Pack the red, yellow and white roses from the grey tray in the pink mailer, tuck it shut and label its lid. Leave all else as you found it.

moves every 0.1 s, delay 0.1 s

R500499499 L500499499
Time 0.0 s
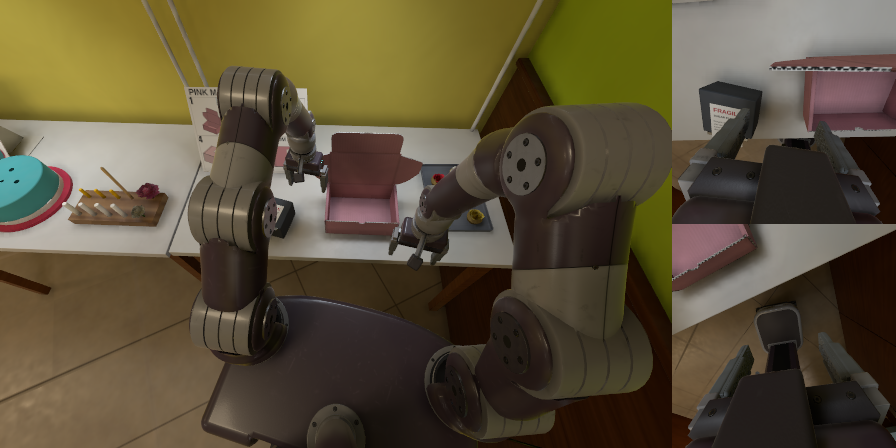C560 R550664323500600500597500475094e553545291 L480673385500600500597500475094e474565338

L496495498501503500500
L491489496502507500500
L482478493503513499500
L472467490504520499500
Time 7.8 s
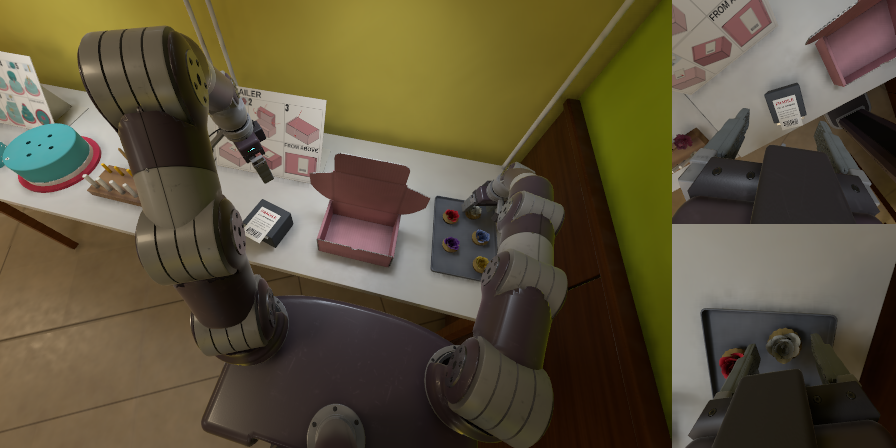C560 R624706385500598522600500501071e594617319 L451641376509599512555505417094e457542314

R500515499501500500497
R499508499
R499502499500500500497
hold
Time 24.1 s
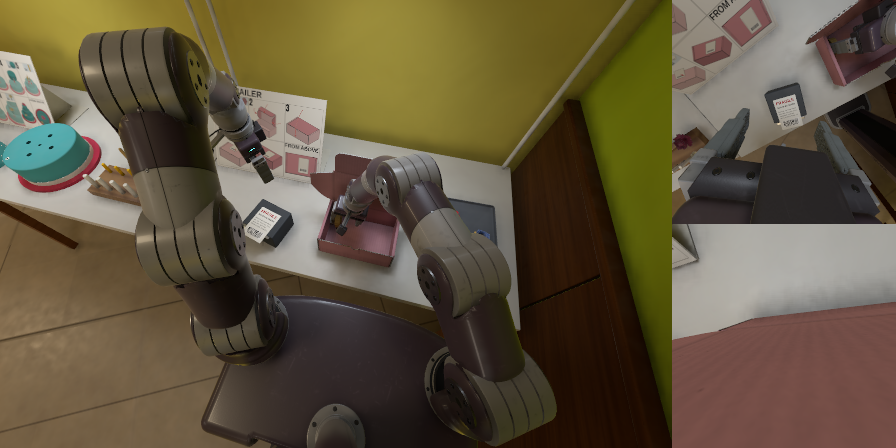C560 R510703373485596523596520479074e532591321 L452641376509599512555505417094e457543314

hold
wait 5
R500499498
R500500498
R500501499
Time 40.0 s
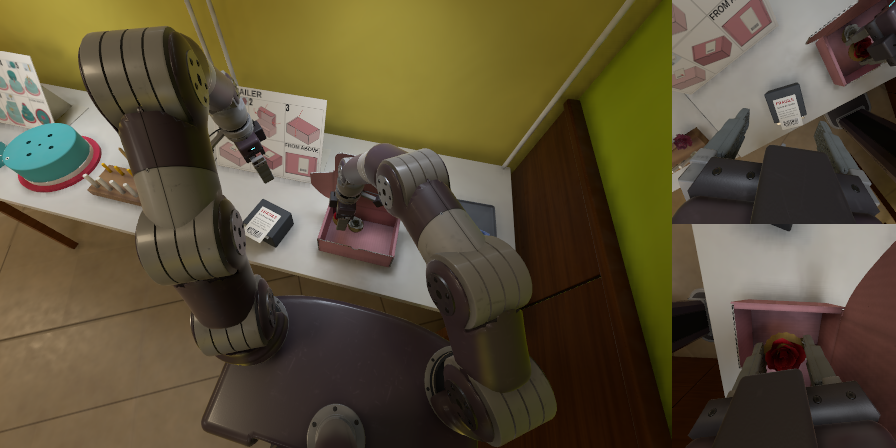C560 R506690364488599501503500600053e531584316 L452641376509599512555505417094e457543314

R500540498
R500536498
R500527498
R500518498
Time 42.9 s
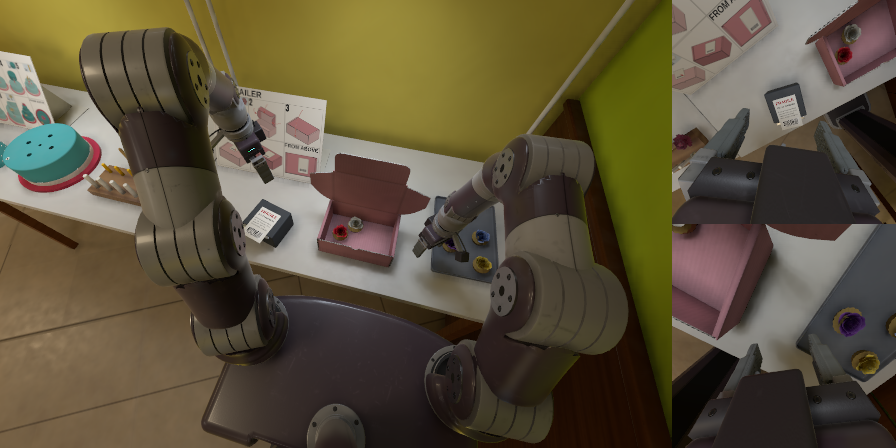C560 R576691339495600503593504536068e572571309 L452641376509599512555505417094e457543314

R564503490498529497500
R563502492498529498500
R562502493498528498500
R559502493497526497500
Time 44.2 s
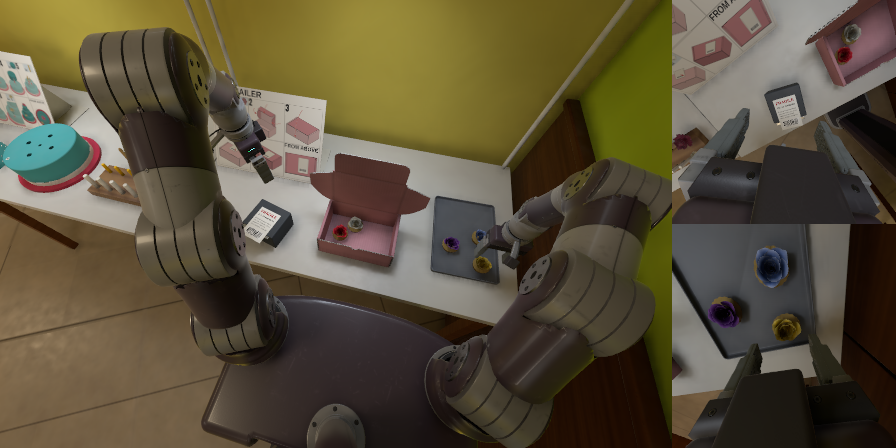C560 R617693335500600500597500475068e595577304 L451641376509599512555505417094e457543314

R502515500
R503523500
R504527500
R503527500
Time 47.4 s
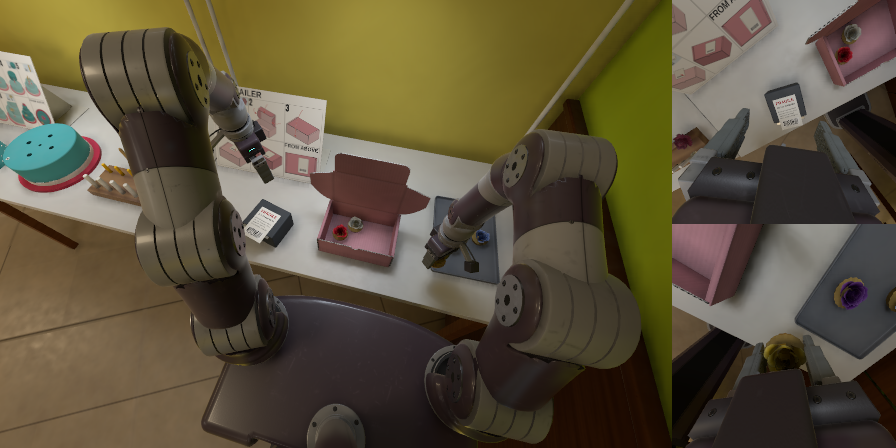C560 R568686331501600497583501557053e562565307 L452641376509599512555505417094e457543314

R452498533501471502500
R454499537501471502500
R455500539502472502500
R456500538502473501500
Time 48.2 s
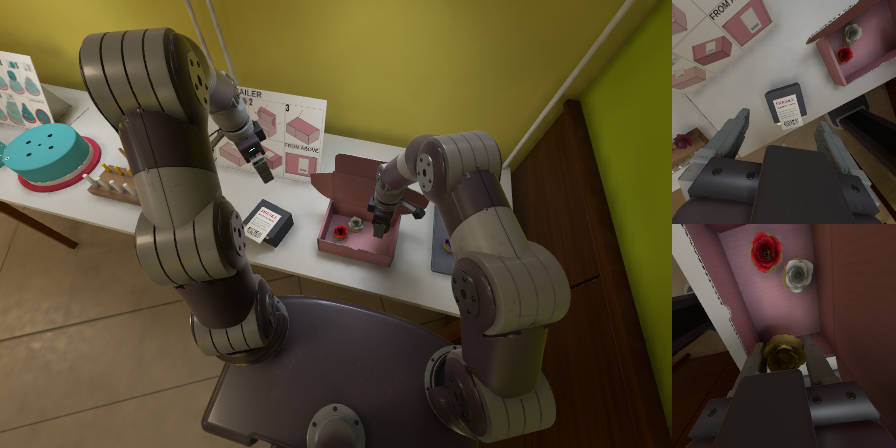C560 R535686357501600499528501596053e543574314 L452641376509599512555505417094e458543314

hold
hold
R500506499
R500514499
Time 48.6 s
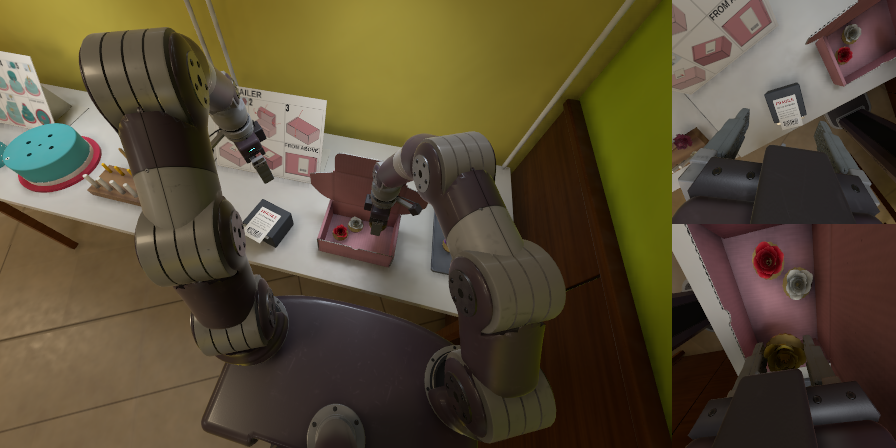C560 R534686358500600500525500597053e542574315 L452641376509599512555505417094e457543314

R500527499
R501537500
R501541499
R501539499
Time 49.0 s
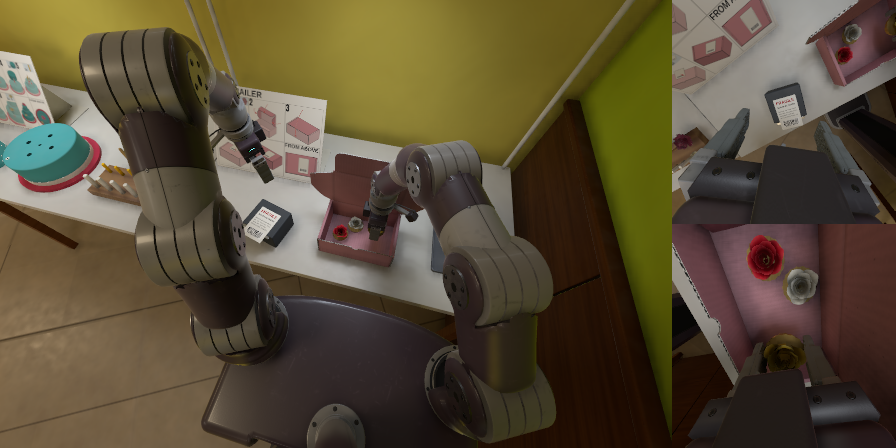C560 R534699358500600499525501597053e541586320 L452641376509599512555505417094e457543314

R500529498
R500519498
R501513499
R501510499501500500521
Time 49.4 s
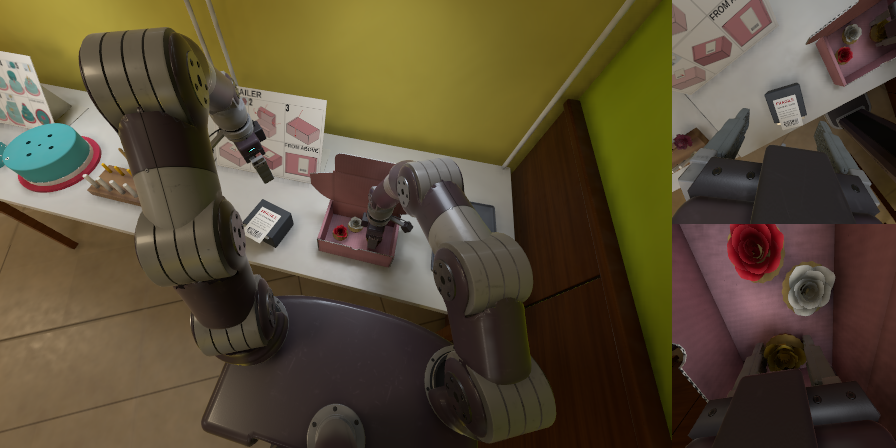C560 R533710358500600499525501597053e541594321 L452641376509599512555505417094e457543314

R501505499
hold
hold
hold
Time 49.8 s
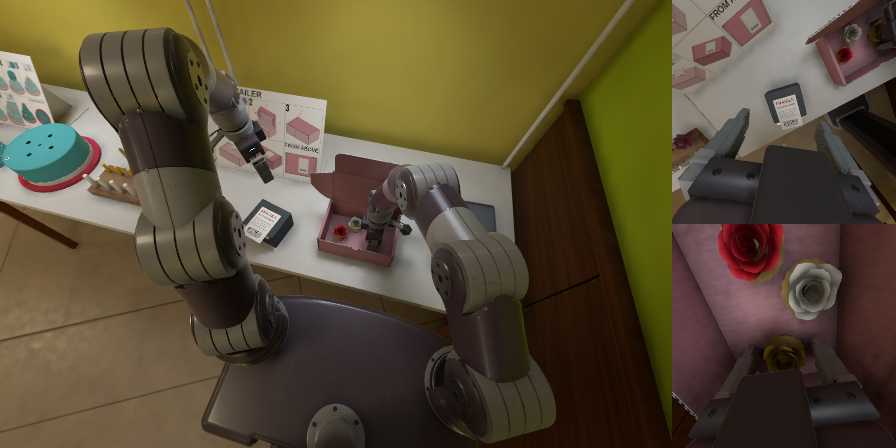C560 R534713358500600500526500597074e541596322 L452641376509599512555505417094e457543314

hold
R500491499
R500480499
R500464500
R501451499
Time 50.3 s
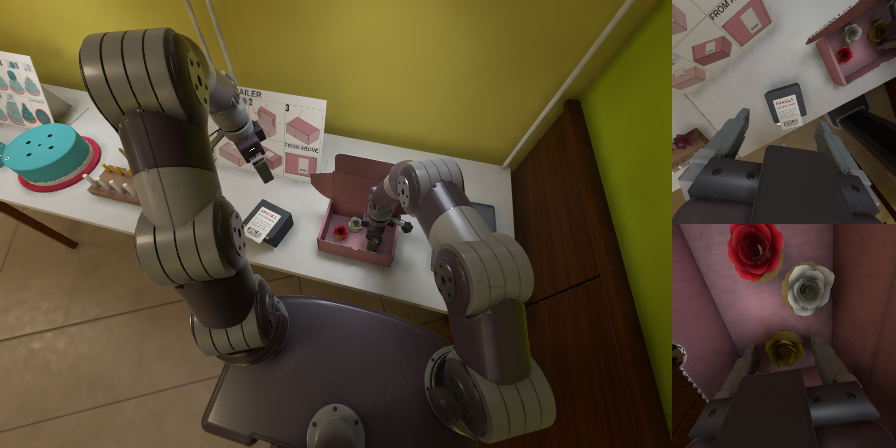C560 R533705358500600500526500597074e541589320 L452641376509599512555505417094e457543314

R502442498500502501500
R503439497500504501500
R504439495502507501500
R506438494503510501500 L502499499
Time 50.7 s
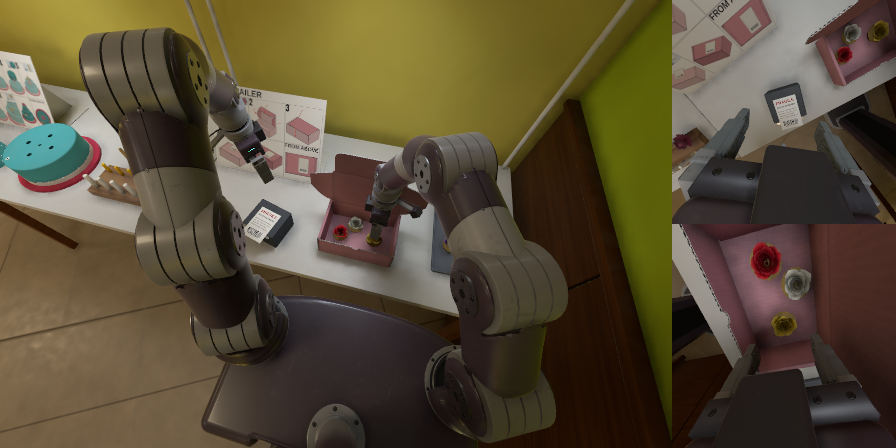C560 R534683357499600502529498596074e543574315 L452641376509599512555505417094e457543314

R507439493503511502500 L508497501501501500500
R507439492503512502500 L516495505501502500500
R508439492503512502500 L530493511502504500500
R509440494503512502500 L543491516502506500500
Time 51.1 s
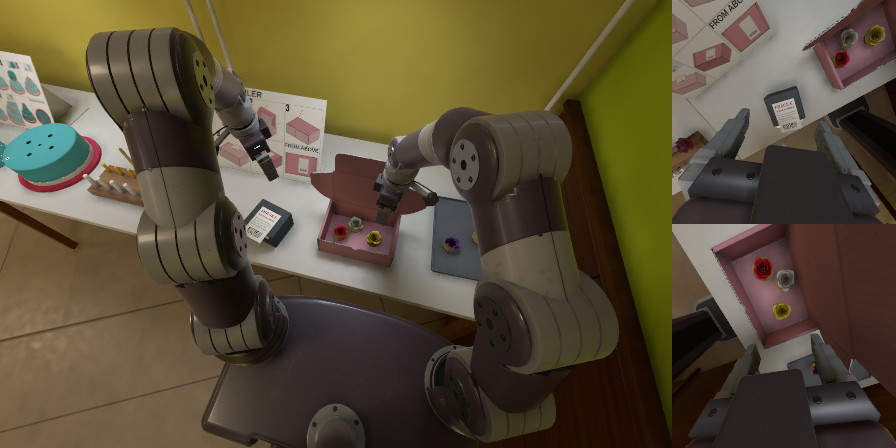C560 R537657355497600508545494589074e547555301 L456640378509599513553506416094e459543314

R512442503503513502500 L551489519502507499500
R516448514504514502520 L554489520503507499500
R522463531504514502500 L555489521503507499500
R527480545504514502500 L555488521503507499500
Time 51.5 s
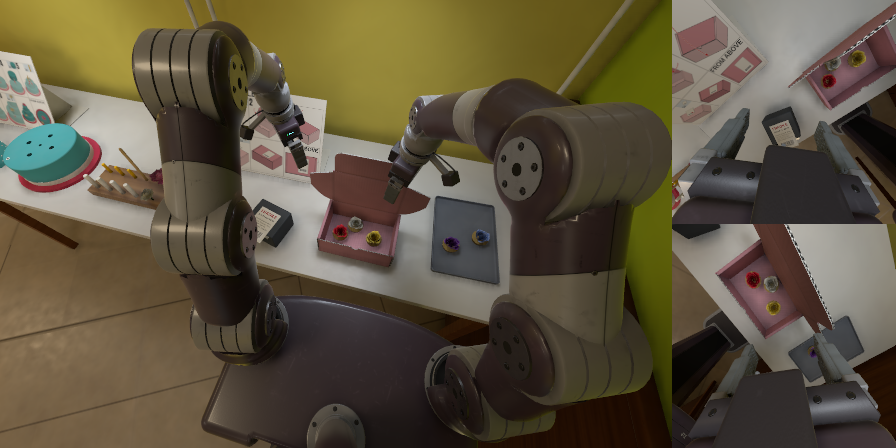C560 R542634358496599515561490579093e551544290 L477636387510598515545509411094e466544318

R529492551504513502500 L553489521503507499500
R527496548504511502500 L548490519503506499500
R520497537504508501500 L536492513502505499500
R513498523503505500500 L523494506502503499500
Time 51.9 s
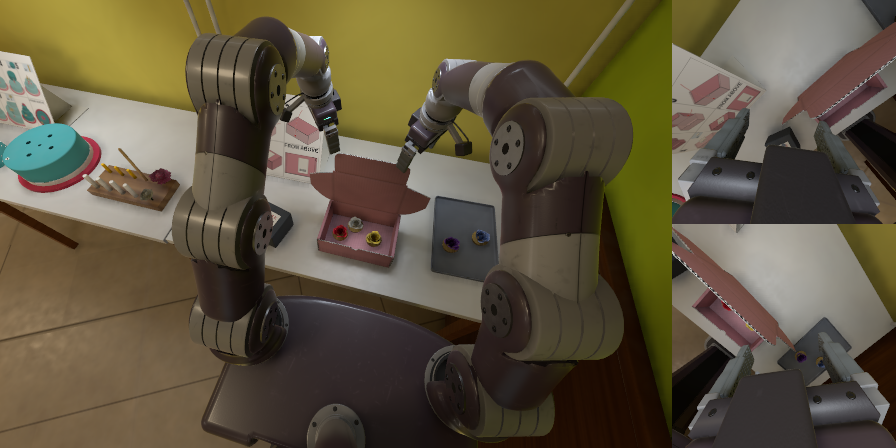C560 R553631379496598520574489566094e555552302 L499631395512598517536512407094e477549323

R506498510 L511497501
hold
hold
hold
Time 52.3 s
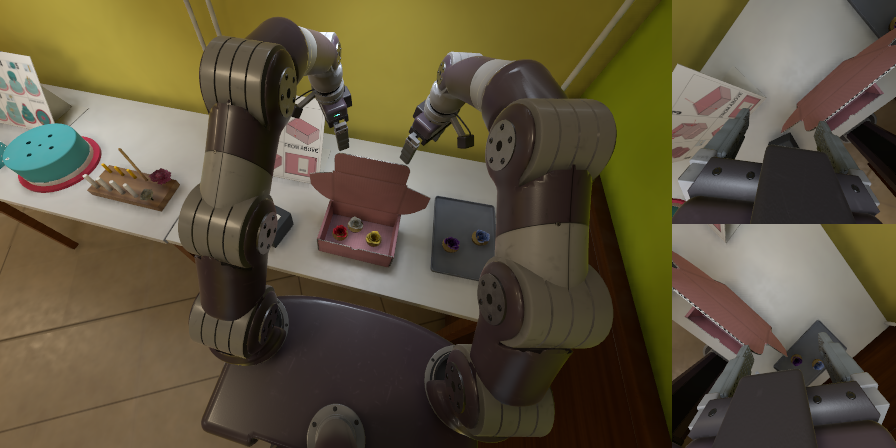C560 R555631383497598522576488564094e556553304 L502631396513598518535513407094e478550324

hold
hold
L499499499
hold
hold
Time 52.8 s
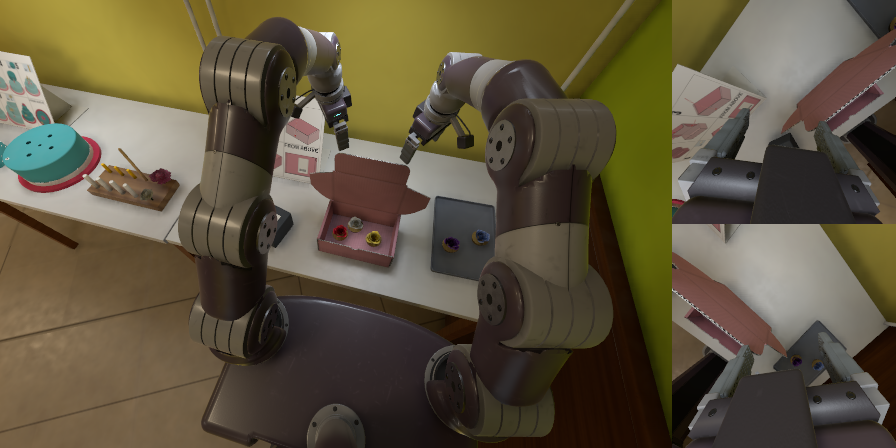C560 R555631383497598522576488564094e556553304 L502631397513597518535512407094e478550324

L500499499
hold
hold
R501501500 L500501499
R502505501 L500505500
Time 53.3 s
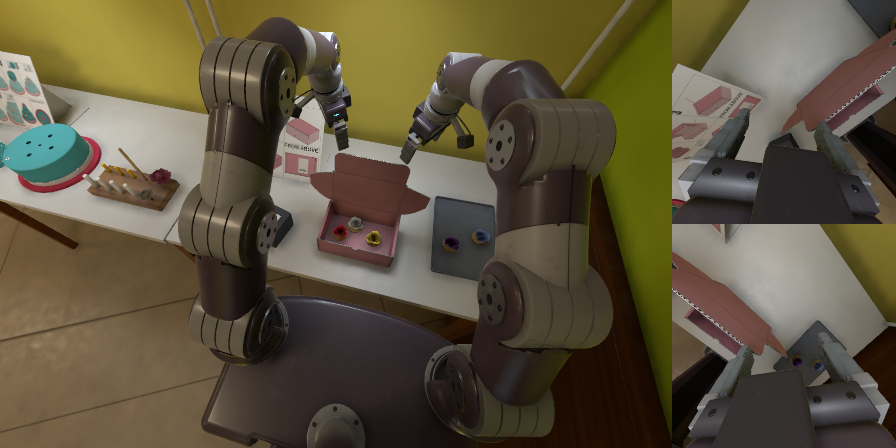C560 R555631383497598522576488564094e556553304 L502631397513597518535512407094e478550324

R502507501 L500507501
R501507500 L500507500
R500506499 L500506499
R500505498 L500505498
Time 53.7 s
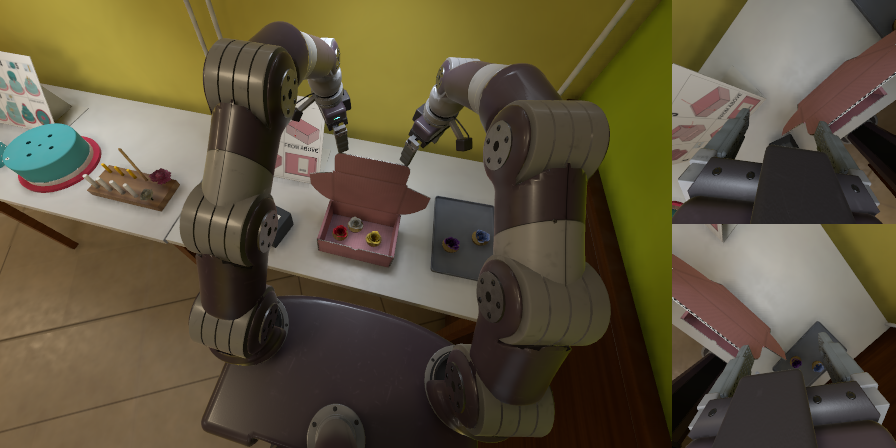C560 R556634383497598522576488564094e557555305 L502634397513598518535512407094e478551325

R500504498 L500504498
L500504499
hold
R501502500 L501502500
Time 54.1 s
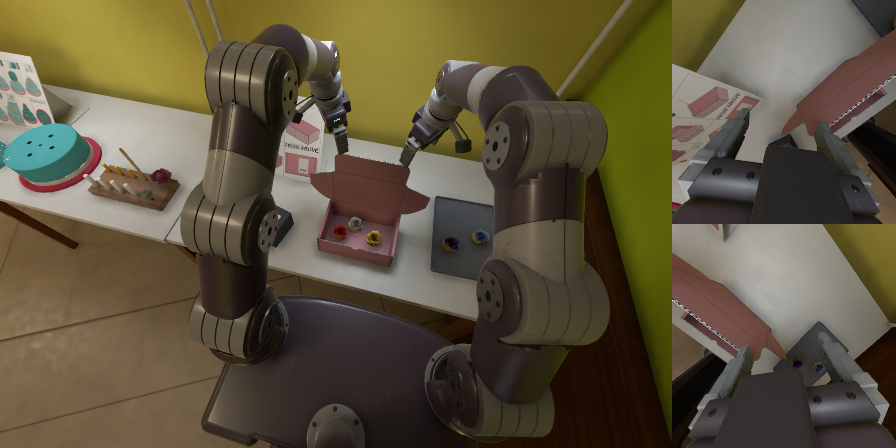C560 R556635384496598522576489564093e557555307 L502635398514598517535512407094e478552326

L500502500501500500500
hold
hold
R498502497501501499500 L501502496
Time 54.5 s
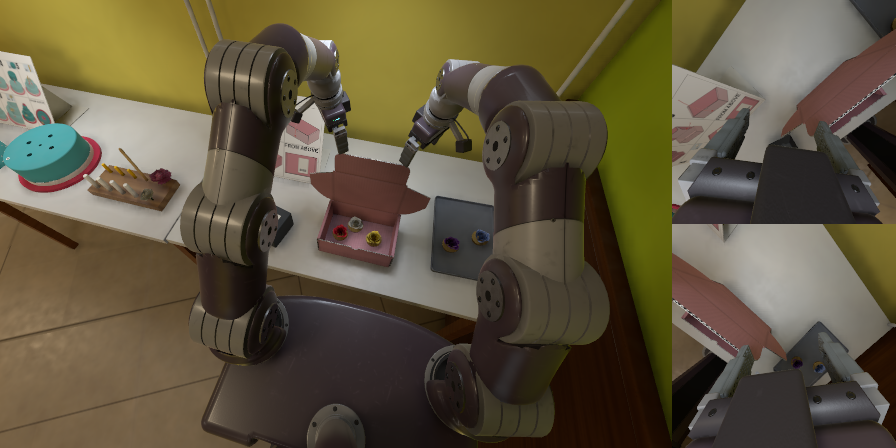C560 R556635384496598522576489564093e557555306 L502635397514597517535512407094e478551326

R496502495502501499500 L501502493501500501500
R495504492 L500503491
R495505489 L499505488
R494506485 L498506484
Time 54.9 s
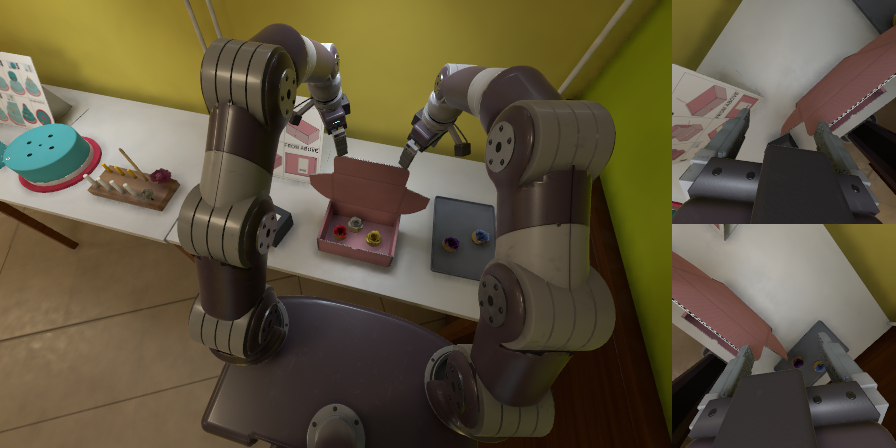C560 R555635381497597523576487564093e556553305 L501635395513598518534512407093e478550325

R493508481500501499500 L496507480
R492512478500500499500 L496511477501500500500
R491517477 L495516476501501500500
R492521477500499500500 L496520476500501500500
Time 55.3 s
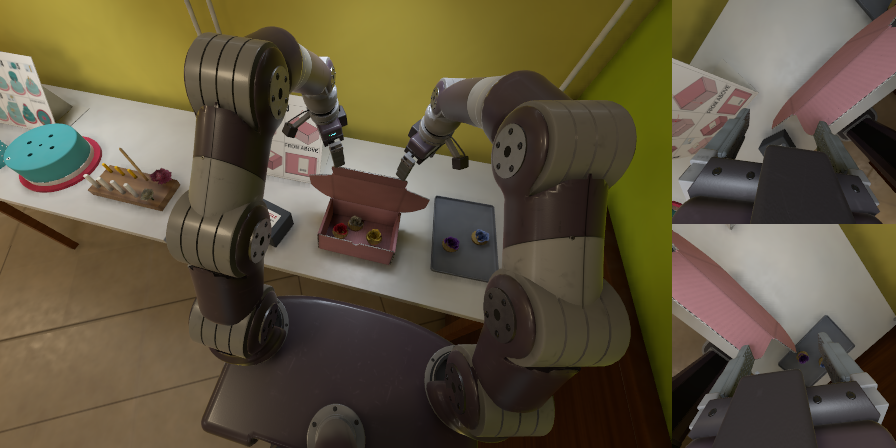C560 R552638372497597522575487565093e555549299 L499638386513597518532513406093e477546319

R492522479499498500500 L496522478499501501500
R493523482499498499500 L497522481498503501500
R494523486499497499500 L498523485499504501500
R496524490499497500500 L498523489500503501500
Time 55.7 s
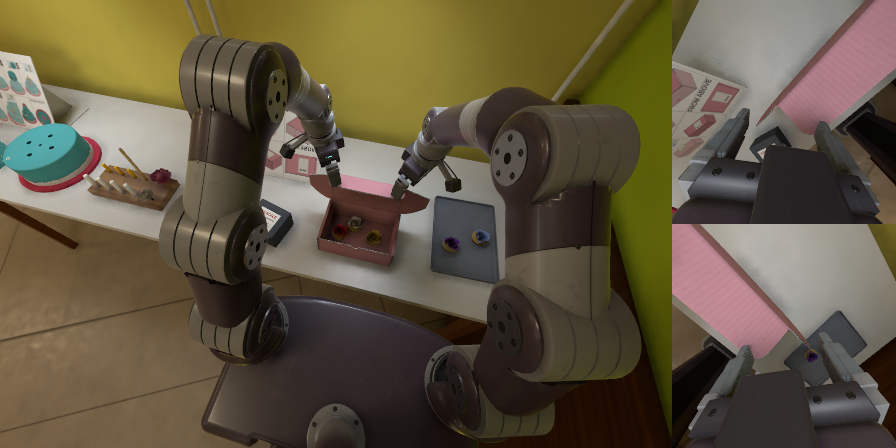C560 R549648364497598520572488569094e554550297 L498648378513598515528511405094e477547318

R498523493500498500500 L498522492500502501500
R499523496500499500500 L499523495499501501500
R500523498499500500500 L500522498498500500500
R500521500498500500500 L501520500498500500500
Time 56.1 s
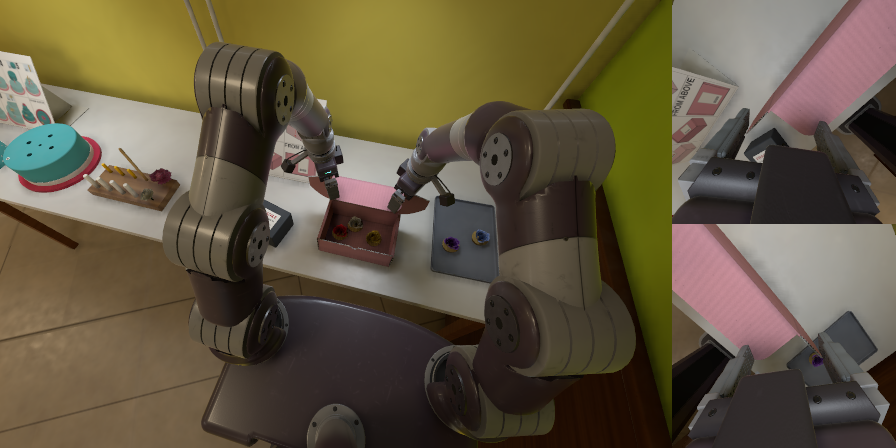C560 R549658363496598518570490570094e553554301 L498658376512598513526510404094e478551322

R501518503498501500500 L501517502498500500500
R503515503499505502500 L500514504499496499500
R504512503500509503500 L498512504498490498500
R504508500500513504500 L497507502498486497500
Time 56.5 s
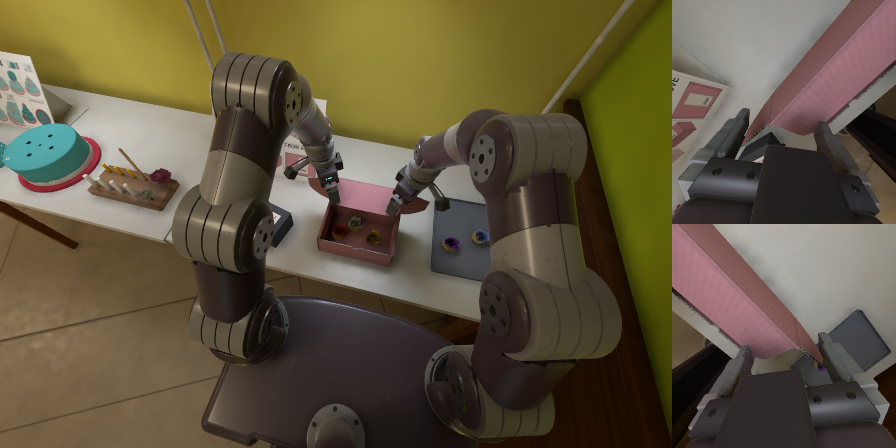C560 R550665364494599516575494566094e554559305 L497665377513599511533506406094e479556327

R504505496500517505500 L495504498498483496500
R503503493500519505500 L494502495497482496500
R503502491499518504496 L495502494497482496496
R501501491499518504500 L496502492497482497500
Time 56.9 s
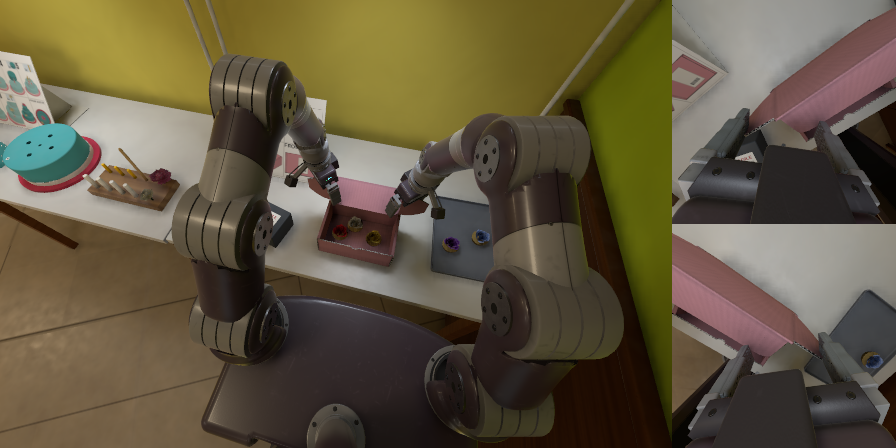C560 R551666362491598517590500544090e556559305 L495666376516598510556500417090e477556327

R499501491499518503490 L497501491497482498490
R497501491498517502500 L499500490497483498500
R495500492498514502485 L501500491497486498485
R493500494499509502500 L503499491498492499500
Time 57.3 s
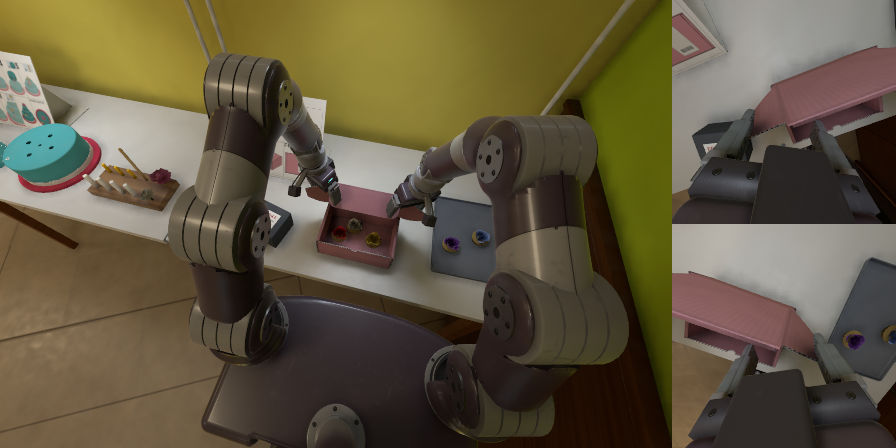C560 R550667359491598517597505522066e555557304 L495667373517598510574494433066e476555326

R492499497500503501488 L506499493499498500488
R492499498500497498500 L507499495501503502500
R493498500500492497490 L507499496502507503490
R493498501500489496500 L508498497502511503500
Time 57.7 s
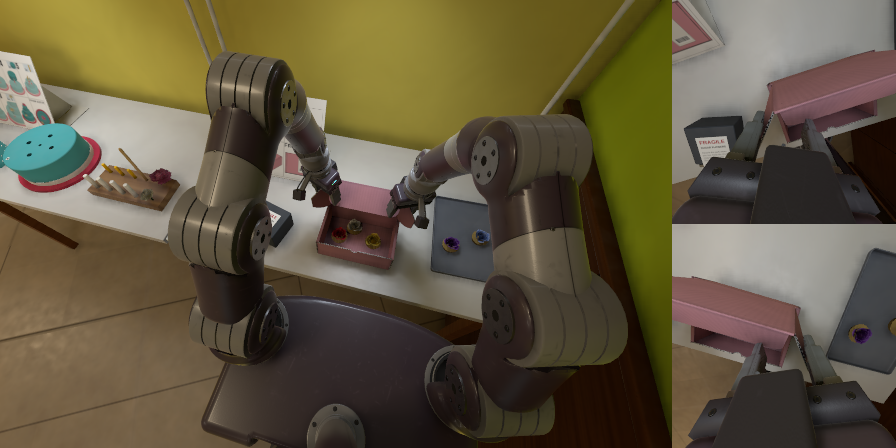C560 R547667358493598517597504522046e554557303 L497667371515598510573496432045e478554325

R492498502501488496500 L508498497502512503500
R494498502501492498500 L507498498502509502500
R496498501501496500500
L502499499
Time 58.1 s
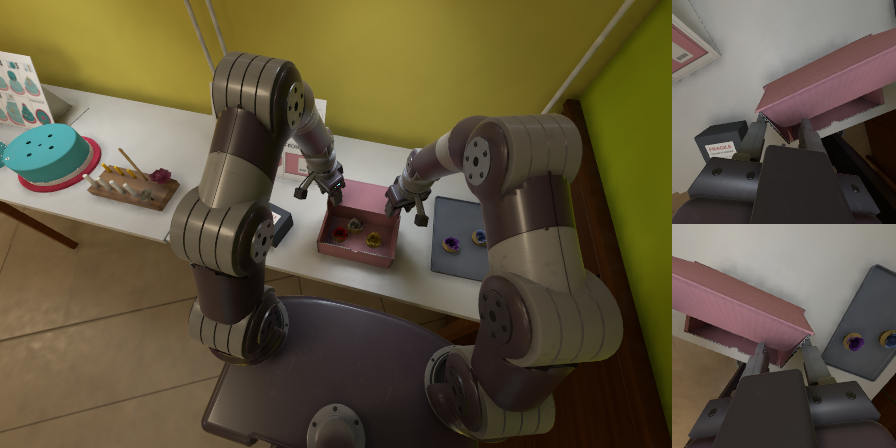C560 R545667358495599516594499534046e552557304 L499666370512599511565501424046e480554324

hold
hold
L502499498500502499500
R496498500501500502500 L503499497500505499500
R494498499501501503500 L503499496500507498500
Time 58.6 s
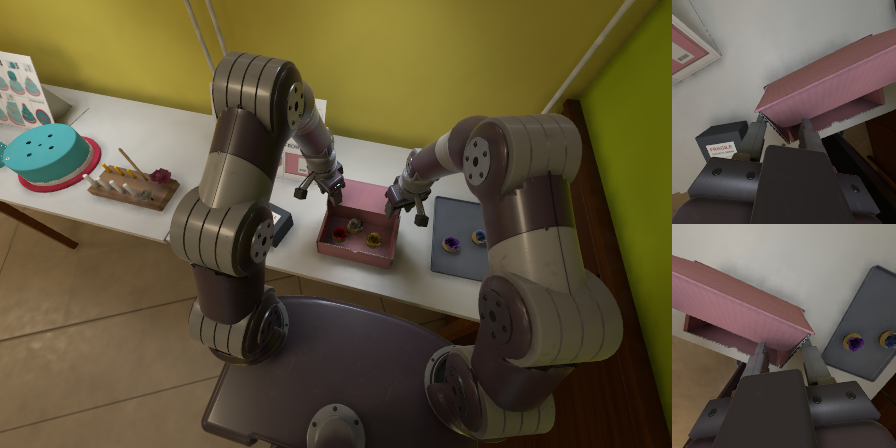C560 R545667358495599516594499534047e552557303 L499666370512599511564501423046e480554324

R492499497500505504500 L505500493499501497500
R491500495499508505500 L505501490497492496500
R491503490499508506507 L504503486495489496500
R491506487499506506500 L502506482495491496500
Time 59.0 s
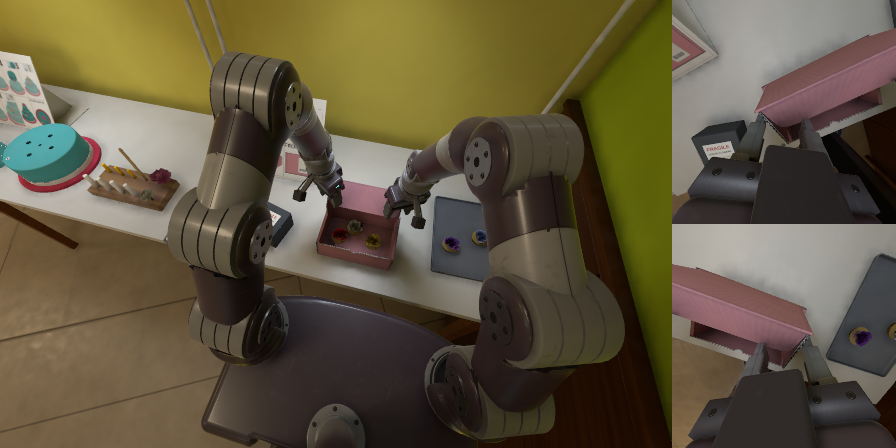C560 R544667357493599516597503525048e552557303 L499667368514598511567499425047e479553323

R491509484498504506500 L501509480495494496500
R491512483497502505500 L500512479494496496500
R492514485497501505500 L501514481494498497500
R492514487498501504500 L501515483495499498500
